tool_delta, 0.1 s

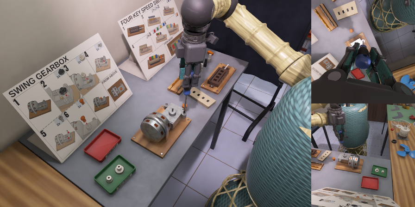R 109 512 614, 0 100 1, 18 1 -98, 31. Camera 761, 0 72 70, 100 0 0

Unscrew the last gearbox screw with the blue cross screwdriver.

R500501498499501466469
